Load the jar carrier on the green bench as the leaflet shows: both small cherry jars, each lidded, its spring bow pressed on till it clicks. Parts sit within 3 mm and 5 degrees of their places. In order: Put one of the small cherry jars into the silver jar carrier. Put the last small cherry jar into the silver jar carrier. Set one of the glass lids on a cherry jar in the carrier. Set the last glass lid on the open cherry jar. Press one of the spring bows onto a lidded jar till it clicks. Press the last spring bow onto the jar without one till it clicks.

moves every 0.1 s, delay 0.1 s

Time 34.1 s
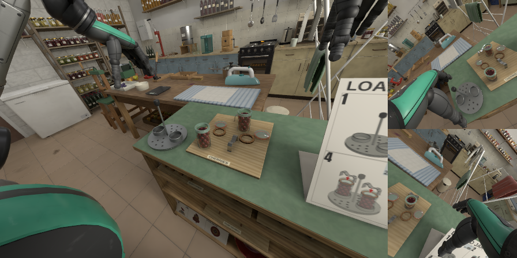C535 R566513326500600501553500585096t515488623i521606624m504606625r487607622l472604602e591502238 L454518350500600501447501415096t515512623i521394624m504394625r487393622l472396602e391526293

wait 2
L500501501
L501503502499500498500
L502506503498500497500
L504509504498499496500
L506511505498499496500
L509513505497500495500
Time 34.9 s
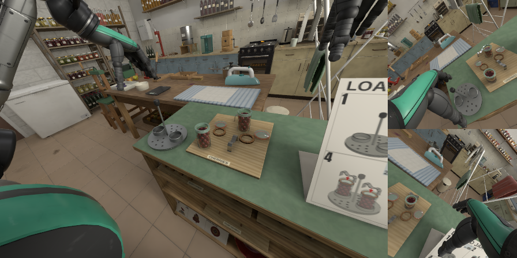C535 R566513326500600500553500585096t515488623i521606624m504606625r487607622l472604602e591502238 L455520351503600499448501415096t515512623i521394624m504394625r487393622l472396602e392529294

R500499499e500500499 L512514505496501494500e503513506
Re500501500 L517515506496501494500e506515509
L522515506497502493500e510514512
L528517505496504494500e510515513
L534516503496504494500e513513515
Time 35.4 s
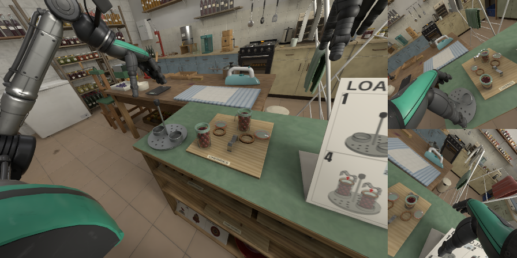C535 R566513326500600500553500585096t515488623i521606624m504606625r487607622l472604602e592502238 L463527354513599493447501415096t515512623i521394624m504394625r487393622l472396602e394535297

R500500500 L539513500497505494500e515511516
L544511497498506495500e519508518
L547510495498507497500e521503519
L550507492499508498500e522499519
L551506488500508499500e522495518
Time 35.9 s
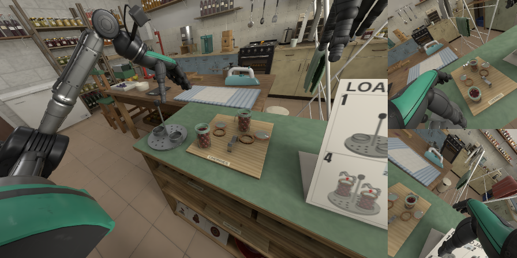C535 R566513326500600501553500585096t515488623i521606624m504606625r487607622l472604602e592503238 L484535354520597486439501421096t515512623i521394624m504394625r487393622l472396602e403541306

L551504485501508500500e523491517
L548503483502508501500e523487515
L545502482503507502500e522484513
L541502482505507503500e521481511
L536503482505506504500e520480509
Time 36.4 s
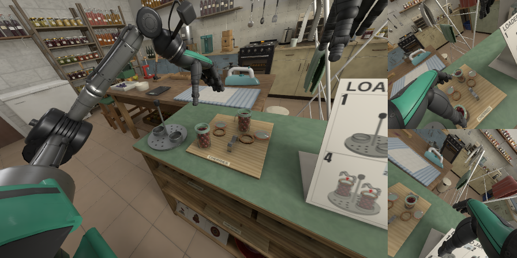C535 R566513326500600501553500585096t515488623i521606624m504606625r487607622l472604602e591502238 L509537347517597484428501431096t515512623i521394624m504394625r487393622l472396602e415536315

L531503484505505505500e518480507
L526503486506504505500e517479505
L522503488506503505500e514480503
L517503490506502504500e511480501
L513503493505501504500e509481500
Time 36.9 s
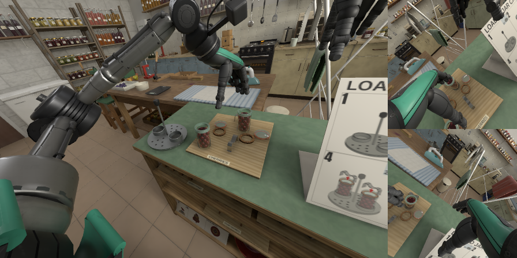C535 R566513326500600500553500585096t515488623i521606624m504606625r487607622l472604602e591502238 L524539340506600493422500437096t515512623i521394624m504394625r487393622l472396602e424525319

Re500500500 L509503495504501504500e507485499
L507501497503501503500e506488499
L504502498502500502500e504492499
L502499499502500501500
hold
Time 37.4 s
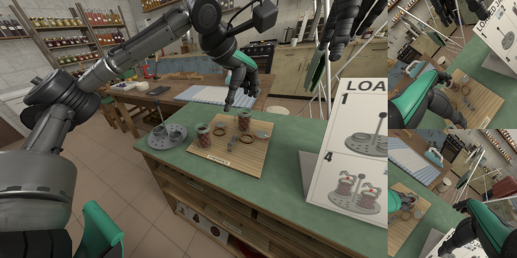C535 R566513326500600500553500585096t515488623i521606624m504606625r487607622l472604602e591502238 L528540338500600499421499438096t515512623i521394624m504394625r487393622l472396602e428518318

L500500499
hold
hold
B500501500
B502508503
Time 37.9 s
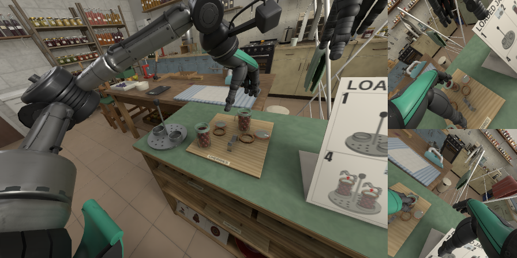C535 R566513326500600500553500585096t515488623i521606624m504606625r487607622l472604602e591502238 L529540338500600500421500438096t515512623i521394624m504394625r487393622l472396602e428517318

B504521509
B507535515
B509548520
B511556524
B511560525
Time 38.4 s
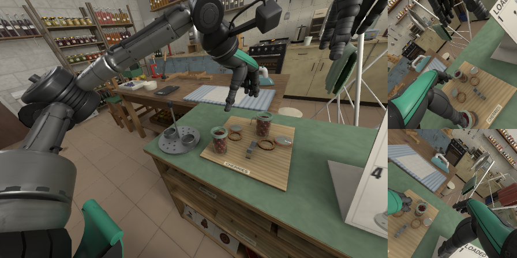C535 R566513326499600501553500585096t515488623i521606624m504606625r487607622l472604602e594502235 L528540338499600500421500438096t515512623i521394624m504394625r487393622l472396602e431517317

B511559525
B510555523
B508545519
B506532514
B503517508
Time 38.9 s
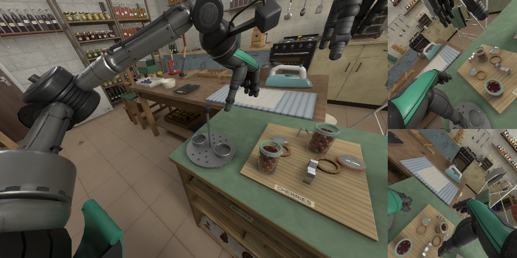C536 R566513326500600500553500585096t515488623i521606624m504606625r487607622l472604602e594502236 L529540338500600500421500438096t515512623i521394624m504394625r487393622l472396602e431517316

hold
hold
hold
hold
L498500502
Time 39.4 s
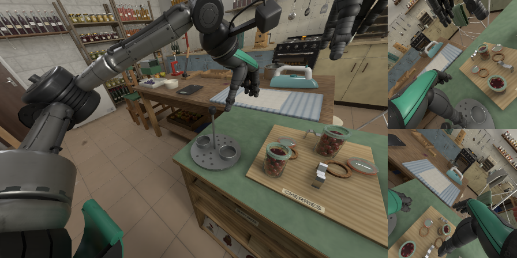C535 R566513326499600501553500585096t515488623i521606624m504606625r487607622l472604602e591502239 L529540338500600500421500438096t515512623i521394624m504394625r487393622l472396602e428517319

hold
hold
hold
hold
hold
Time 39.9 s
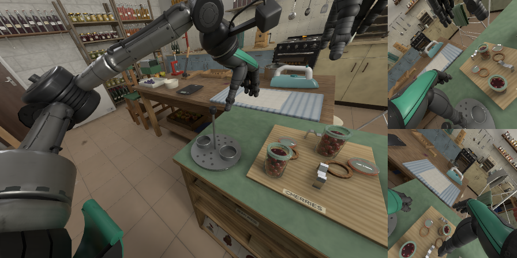C535 R566513326500600501553500585096t515488623i521606624m504606625r487607622l472604602e591502239 L529540338500600500421500438096t515512623i521394624m504394625r487393622l472396602e428517318

hold
Lr500504501
Li501500500m501500500r500524499l501512505
Li502500500m502500500r501558481l504543504
Lr502560455l507563481
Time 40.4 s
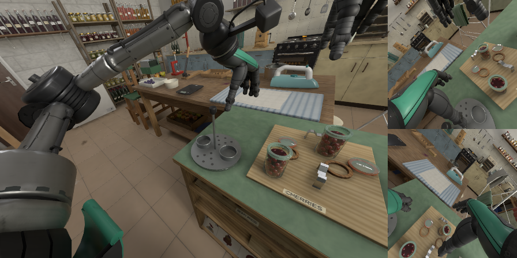C535 R566513326500600500553500585096t515488623i521606624m504606625r487607622l472604602e591502238 L529540338500600500421500438096t515512623i522395624m504394625r487408622l472402606e428517318

Li502500500r503540449l506551456
Ll503524456
Lr501501487l500502475
Lr500500497l500500494
Lr500499496l500499497
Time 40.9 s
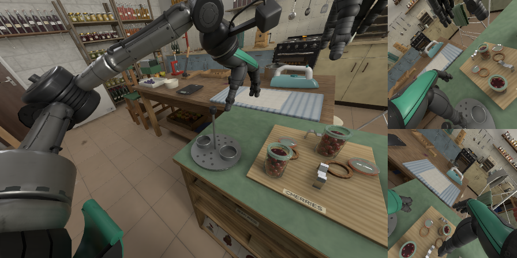C535 R566513326500600500553500585096t515488623i521606624m504606625r487607622l472604602e591502238 L529540338500600500421500438096t515512623i524395624m506394625r490461569l478461562e428517318

Rr500497501
Ri501500500m501500500r500476499l501488505 Lr500500498
Ri502500500m502500500r501442481l504457504
Rr502439455l507437481
Ri502500500r503460449l506449456
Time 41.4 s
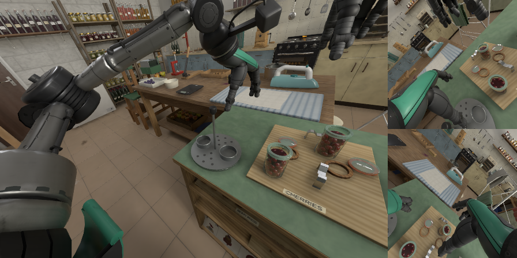C535 R566513326500600500553500585096t515488623i522605624m505606625r487564614l474576609e591502238 L529540338500600500421500438096t515512623i524395624m506394625r490460566l478461560e428517318

Rl503476456
Rr501499487l500498475
Rr500500496l500500494
R501500497t500503501i500493501m500496500r500501496l500501497 Lt500496501i500507501m500504500
R503503490500499500500t500509501i500488501m500491500 Lt500491501i500512501m500509500
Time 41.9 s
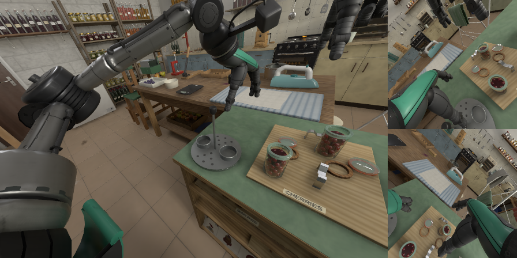C535 R566513326500600500553500585096t515488623i524605624m506606625r490539569l478538562e591502238 L529540338500600500421500438096t515512623i524395624m506394625r490460566l478461560e428517318

R507506480500497500500t500511501i500486501m500488500 L503500499t500489501i500514501m500512500
R512509470500496500500t500511500i500495500m500488500 L511502497t500487500i500505500m500512500
R515510462500495500500t500504500i500496500m500495500 L522505495t500495500i500504500m500505500
R516512457499495501500t500505500m500495500 L533509493t500495500m500505500
R517513454499494501500t500507501i500497500l501500499 L540511492t500495500i500504500r500499499l501500499
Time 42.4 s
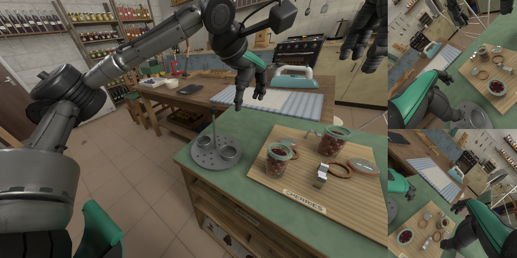C535 R571517313500600501548499588076t515500624i524591626m506592625r490540566l478539560e601506229 L534541337500600500421500438075t515498624i524409626m506408625r490460566l478461560e432516319

R517514454499494500500t500501500i500501500m500499500 L546513491t500498500i500499500m501501500e540494504
R518513453499494500500t500504500i500499500m500498500 L549513491i500501500m501501500
R517513453499494500500t500511500i500494500m500494500r500500498l500500498 L550512490
R517513453499494501500t500499500i500501500m501500500r500500501l500500501 L550513490i500501500m500501500
R517513453499494501500t500497500i500501500m501501500r500500501l500500501 L550513490
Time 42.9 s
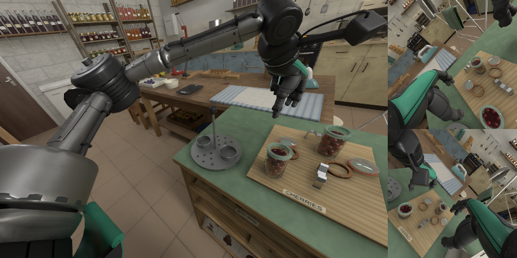C535 R580524289500600501538499592062t515510625i524587626m506587625r490540565l479539559e614515207 L559548333499600500421499438070t515496624i524411626m507410625r490459566l479461559e453515321

R517513455499494500500l500500501 L549513491e546501491
R516512458499495500500m500501500 L550513490e545503488
R513510464500495500500 L548513491e545503485
R510508473 L545513492
R507504482499497500500 L539509493
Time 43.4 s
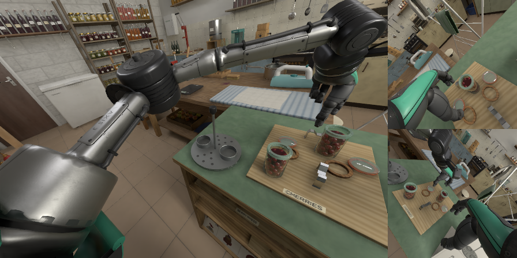C535 R588530269500600501530499595070t515504625i524589626m507589625r490540566l479539560e617524182 L584554329499600500421499438070t515496624i524411626m507411625r490459566l479461559e478516317

R503502491 L529508495
L519505497
L509502499
hold
L500499500
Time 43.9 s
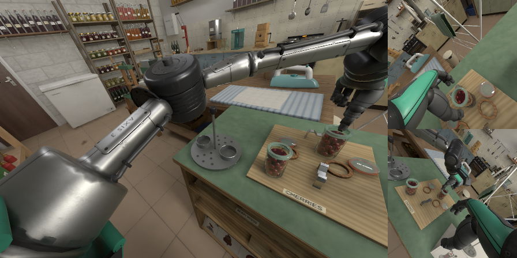C536 R589531265500600500528500596070t515504625i524589626m507589625r490540566l479539560e616526176 L595558327499600500421500438070t515496624i524411626m507411625r490459566l479461559e491519310

hold
L500502501
L501510502500501499500
L501518504
L500523503
L500524501
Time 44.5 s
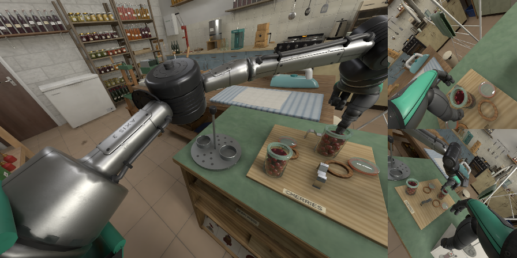C535 R589531265500600500528500596070t515504625i524589626m507589625r490540566l479539560e616526177 L596561328500600500421500439070t515496624i524411626m507411625r490459566l479461559e491521311

L500522500e499506502
L500517500
hold
L500503500
hold
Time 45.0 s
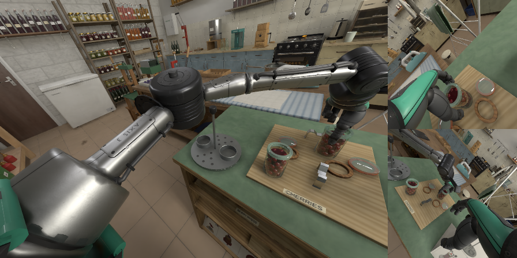C536 R589531265500600500528500596070t515504625i524589626m507589625r490540566l479539560e616526176 L596571328500600500421500439070t515496624i524411626m507411625r490459566l479461559e490524312

hold
R500499500 L499499500t500496500i500503500m500504500
L499498500t500494500i500504500m500505500
Li500504500m500505500
Lt500495500i500504500m500505500
R500499499 Lt500495500i500504500m500505500
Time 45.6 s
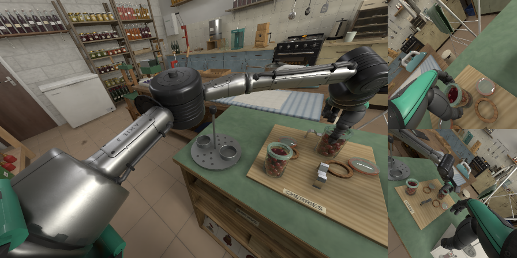C536 R589531265500600500528500596070t515504625i524589626m507589625r490540566l479539560e616526177 L596571328500600500421500439061t515491624i524414626m507415625r490459566l479461559e490524312

Li500504500m500505500
Lt500496500i500505500m500505500
Lt499496500i500505500m500505500
Lt499501500i500505500m500500499
Lt499500500i500501500m500501500
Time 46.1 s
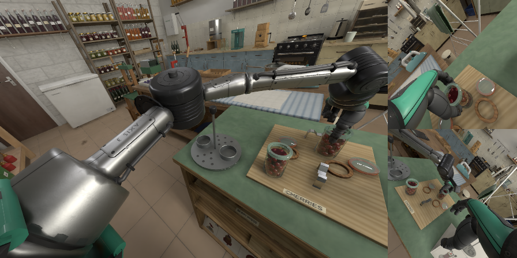C536 R589531265500600500528500596070t515504625i524589626m507589625r490540566l479539560e616526176 L596571328500600500421500439051t515486624i524420626m506421626r490459566l479461559e490524312

Lt501488498i499505499m500506498r500500499l500500499
L500498500t502475495i499510498m499512497r500500497l500500497
L500489500t503467492i499515497m499516496
R498500501 L499477500t502469493r500500497
R493503506 L493464502t502469492i498517497m500517495r500500497l501499498
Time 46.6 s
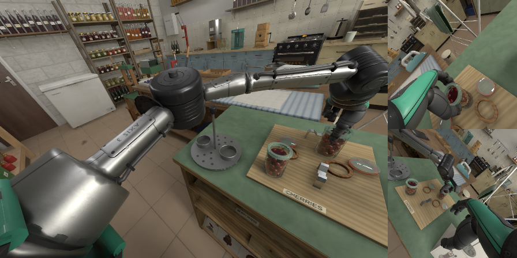C536 R589531265500600500528500596070t515504625i524589626m507589625r490540566l479539560e616526176 L596570328500600500421500439047t515484624i524422625m506422625r490460563l479461557e491524312

R488508514 L484460506l501499498
R481512523 L469470515r500500497l501499498e470487513
R475515530 L455487521500501500500r500500497l500500498e456492520
R471517535e503492538 L447497525e448497521
R469518537e500491541 L446499524499502501500r500499497l500500498
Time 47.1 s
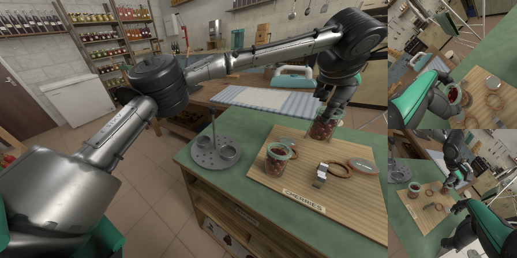C535 R582536274500600500528500596070t515504625i524589626m507589625r490540566l479539560e617525186 L584556333501600501421501439047t515483624i524422625m506422625r490460559l479460554e479518316

R469518536501501500500 L446498523
R469519536 L446500523500502501500
R469518537 L447499523500502500500r499499499l500499499e448505506
R469518538 L447499524
R469519537 L446498523
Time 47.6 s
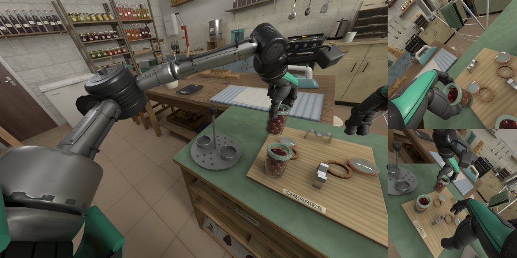C535 R567545293500600500529500596070t515504625i524589626m507589625r490540566l479539560e615522209 L557556345500600501419501442047t516483624i524422625m506422625r490459557l479459552e453520323

R469519536 L446499523500501501500
R472517534 L447499523500502501500
R475515530 L447499524e459507491
R481511523 L447498524500502500500e459506488
R487507516 L447498523e463506487
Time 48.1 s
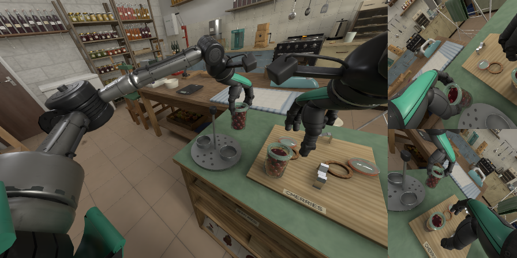C535 R552554311500600500529501596070t515504625i524589626m507589625r490540566l479539560e607522230 L529556356500600500418500443047t516483624i524422625m506422625r490458556l478459551e429525320

R494504508 L447499522e466507486
L448498523499501501500
L451498522499502501500
L455499519
L465499515
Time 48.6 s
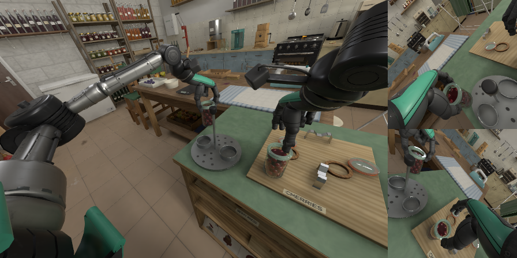C535 R549556315500600500529500596070t515504625i524589626m507589625r490540566l479539560e604523234 L503556368500600500416500446047t515483624i524422625m506422625r490458556l478459551e413528313

L475498511
L487498506
hold
hold
hold
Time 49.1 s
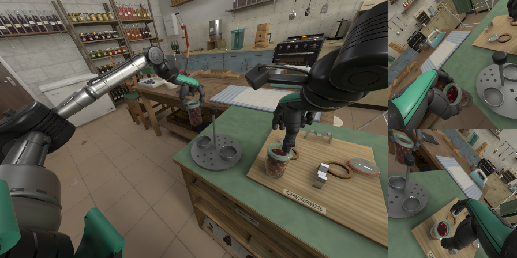C535 R549556315500600500529500596070t515504625i524589626m507589625r490540566l479539560e604523234 L491556373500600500416500446047t515483624i524422625m506422625r490458556l478459551e408530310

hold
L500498499
R499499499
hold
L500498499
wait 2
R501508498
R501518497
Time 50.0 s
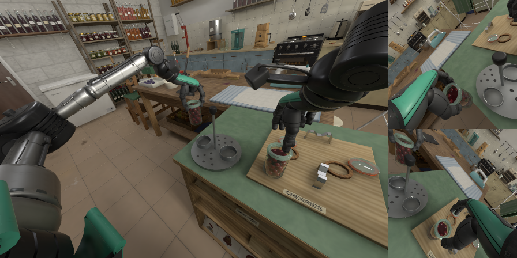C535 R548556315500600500529500596070t515504625i524589626m507589625r490540566l479539560e604523234 L491556373500600500416500446047t515483624i524422625m506422625r490458556l478459551e408530310

R501526496
R500527497
R500525498
R500520499
R500511499
